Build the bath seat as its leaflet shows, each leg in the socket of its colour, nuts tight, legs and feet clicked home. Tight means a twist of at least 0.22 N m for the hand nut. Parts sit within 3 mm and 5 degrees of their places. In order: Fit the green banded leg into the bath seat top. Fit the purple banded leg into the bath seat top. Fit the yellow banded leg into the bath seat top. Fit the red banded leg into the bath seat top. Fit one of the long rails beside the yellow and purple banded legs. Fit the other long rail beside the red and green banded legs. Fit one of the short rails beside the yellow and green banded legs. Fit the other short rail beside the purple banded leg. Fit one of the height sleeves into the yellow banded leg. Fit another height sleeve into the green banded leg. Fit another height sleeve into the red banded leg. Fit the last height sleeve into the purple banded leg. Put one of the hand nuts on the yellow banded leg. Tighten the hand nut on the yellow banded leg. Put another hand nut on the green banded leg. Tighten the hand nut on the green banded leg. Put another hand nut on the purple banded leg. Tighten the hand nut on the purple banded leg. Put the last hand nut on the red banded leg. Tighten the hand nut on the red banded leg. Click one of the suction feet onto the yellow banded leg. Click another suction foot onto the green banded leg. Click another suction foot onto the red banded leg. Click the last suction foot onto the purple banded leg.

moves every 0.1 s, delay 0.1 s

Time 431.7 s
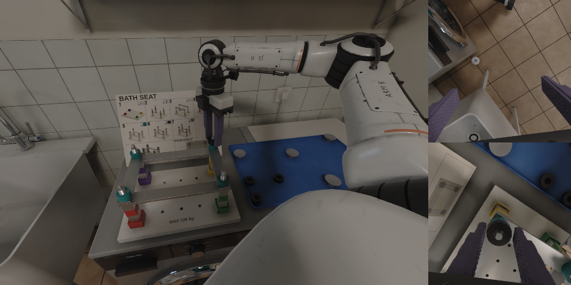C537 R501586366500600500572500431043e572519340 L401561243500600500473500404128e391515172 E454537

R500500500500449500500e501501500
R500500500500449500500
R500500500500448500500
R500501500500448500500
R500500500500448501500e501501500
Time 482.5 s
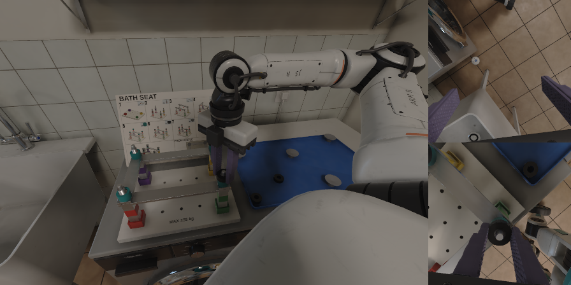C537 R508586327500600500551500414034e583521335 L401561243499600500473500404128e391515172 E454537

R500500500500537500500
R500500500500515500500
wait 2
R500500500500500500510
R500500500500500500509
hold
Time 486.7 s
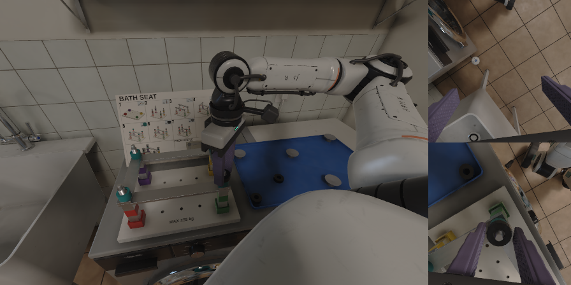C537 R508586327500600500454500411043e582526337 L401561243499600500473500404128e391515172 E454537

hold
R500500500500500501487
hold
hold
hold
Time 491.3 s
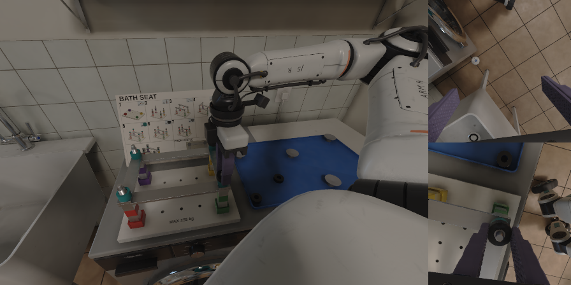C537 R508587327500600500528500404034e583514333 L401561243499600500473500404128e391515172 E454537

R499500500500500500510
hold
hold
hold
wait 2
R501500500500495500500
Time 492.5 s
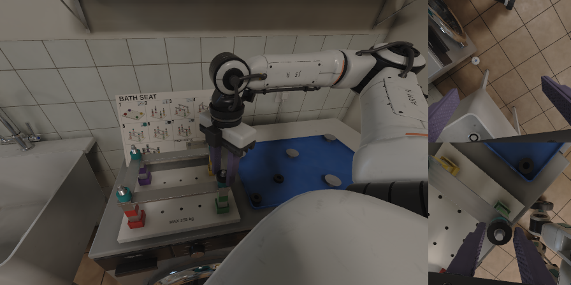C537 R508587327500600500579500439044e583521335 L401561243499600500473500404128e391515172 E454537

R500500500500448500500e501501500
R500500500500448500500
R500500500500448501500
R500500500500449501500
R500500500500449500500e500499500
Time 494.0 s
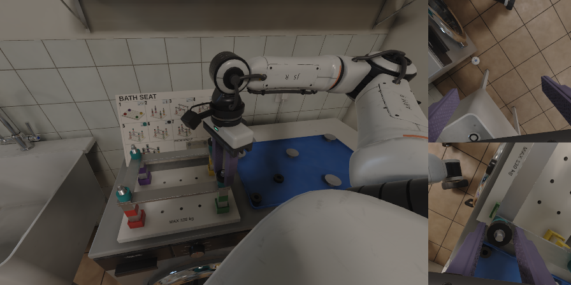C537 R508587327500600500434500575044e583524336 L401561243500600500473500404128e391515172 E454537

R500500500501448500500
R500500500500448500500
R500500500500449500500e500500500
R500500500500449500500
R500500500500448500500
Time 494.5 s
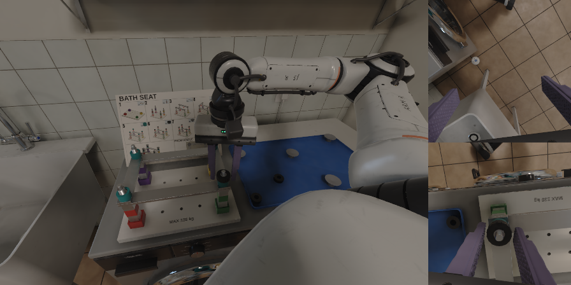C537 R508587327500600500403500478044e583525336 L401561243499600500473500404128e391515172 E454537

R500500500500448500500
R500500500500448500500e500499500
R500500500500453500500
R500500500501472500500
hold
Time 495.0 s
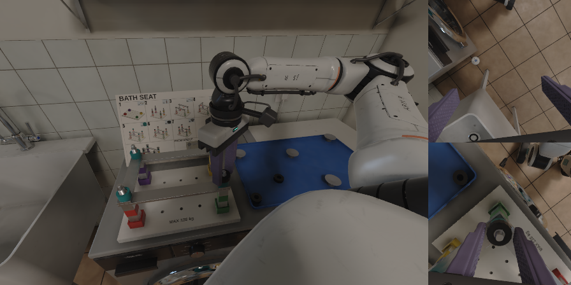C537 R508586327500600500449500414044e583525337 L401561243500600500473500404128e391515172 E454537

hold
R500500500500500500460
R500500500500500500460
R500500500500501500460
hold
R500500500500500500460
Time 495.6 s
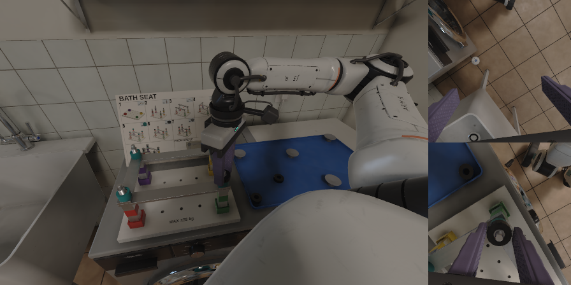C537 R508587327500600501451501413034e583525337 L401561243499600500473500404128e391515172 E454537

hold
hold
R500500500499514500500
R500500500499536500500
R500500500500550500500
R500500500500554500500e501496499
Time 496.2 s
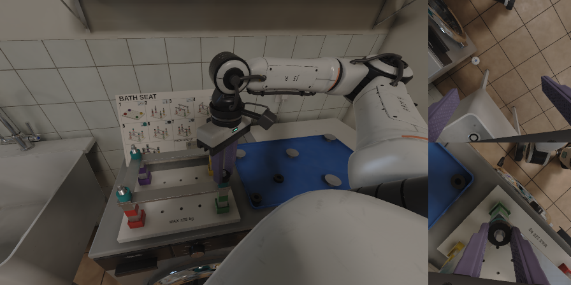C537 R508587327500600500413500452034e583526337 L401561243499600500473500404128e391515172 E454537

R500500500499554500500
R500500500500554500500
R500500500500554500500
R500500500500554501500e500499499
R500500500500554500500
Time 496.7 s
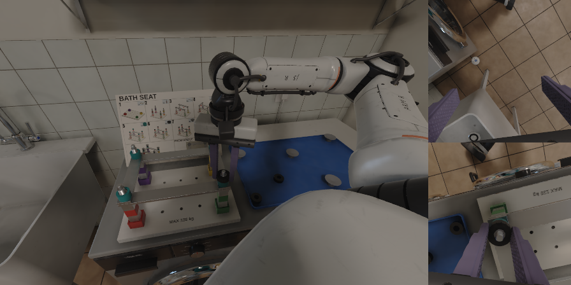C537 R508587327500600500408500540034e583525336 L401561243499600500473500404128e391515172 E454537

R499500500500554500500
R500500500500554501500e501497498
R500500500500554501500
R499500500500555500500
R499500500500555500500
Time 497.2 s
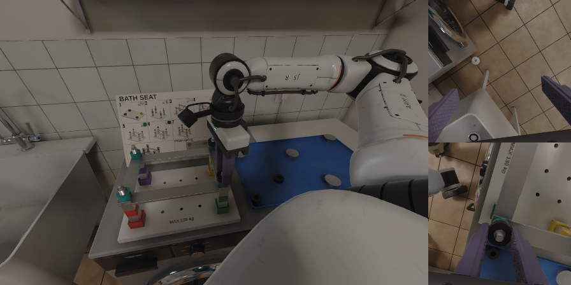C537 R508587327500600500487500599034e583524336 L401561243499600500473500404128e391515172 E454537

R500500500500554500500e501498499
R500500500500554500500
R500500500500554500500
R500500500500554500500e501497499
R500500500500554500500
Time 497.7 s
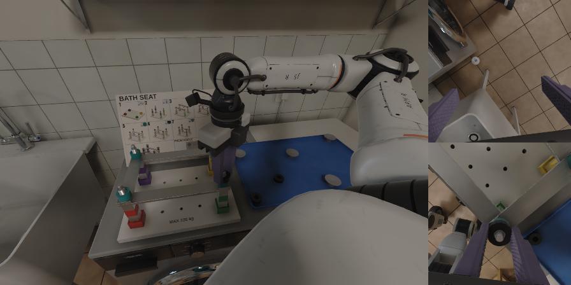C537 R508587327500600500578500562034e583523336 L401561243499600500473500404128e391515172 E454537

R500500500500554500500
R500500500500554500500
R500500500500554500500e500496499
R500500500500555500500
R499500500500554500500
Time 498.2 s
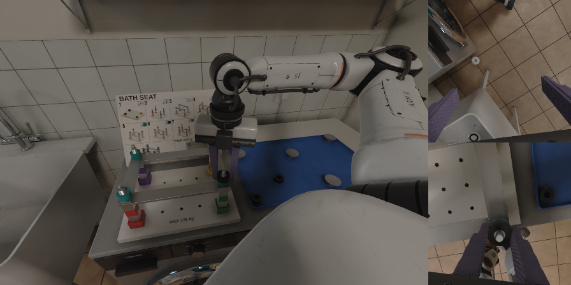C537 R508587327500600500590500457034e583522335 L401561243499600500473500404128e391515172 E454537

R499500500500540500500
R500500500500520500500
hold
hold
R500500500500503500512
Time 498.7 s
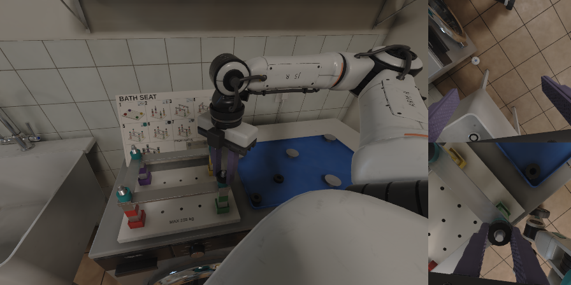C537 R508587327500600500577500436034e583522336 L401561243499600500473500404128e391515172 E454537

hold
hold
hold
hold
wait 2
R500493500
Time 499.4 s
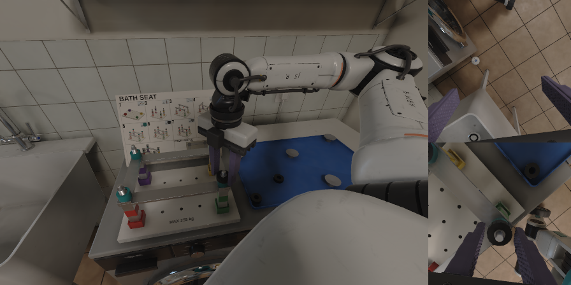C537 R508587327500600500576500434046e583522336 L401561243500600500473500404128e391515172 E454537

R500481500e500493498
R507475504500497500500e507496495
R520477511500492500500e518508492
R530488517500488500500
R535500520500485500500
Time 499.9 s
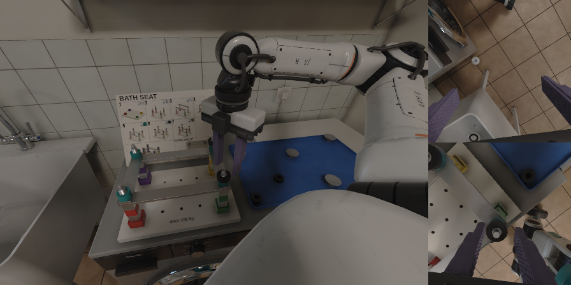C537 R514577330499600500580501440046e590525332 L401561243500600500473500404128e391515172 E454537

R534508520500483499500
R531511518500482499500
R529512516500482499500
R527513516501482499500
R525513515501482500500
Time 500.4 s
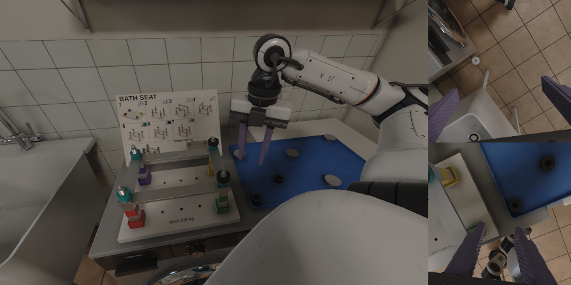C537 R531582340499600499595500469046e601542325 L401561243500600500473500404128e391515172 E454537

R525514514501482500500
R524515513501482499500
R523515513501482499500e513508484
R522516513500482500500e512503484
R523517513500482499500e511501485
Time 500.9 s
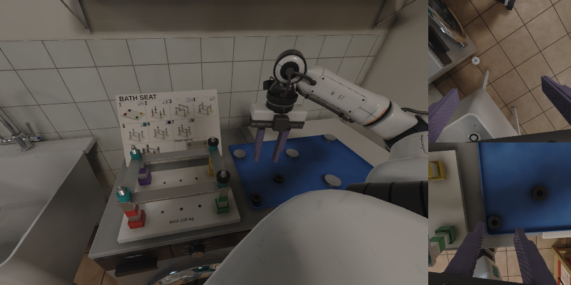C537 R544590347500600500600500503046e609549316 L401561243500600500473500404128e391515172 E454537

R522518513501483500500e511500484
R522520513501483500500e512498483
R523522513501482500500e511496484
R523524513501482500500e509501485
R522526512501484500500
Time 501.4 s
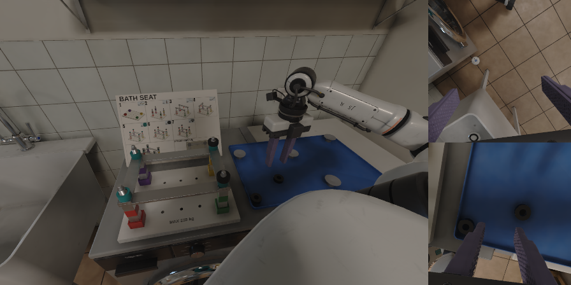C537 R557601354500600500593500536046e614549307 L401561243500600500473500404128e391515172 E454537

R519527512501486500500
R516526509500489500500
R511521506500492500500
R506514504501495500500
hold
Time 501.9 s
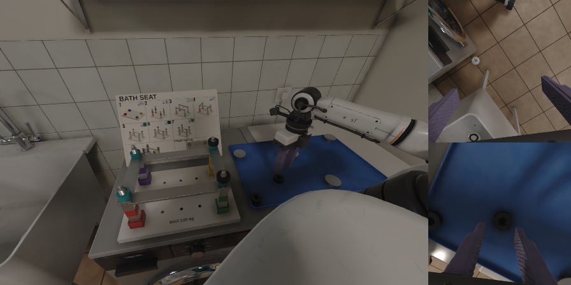C537 R565614359500600500583501555046e616549304 L401561243499600500473500404128e391515172 E454537

R501501500
hold
hold
R499506500
R499517501
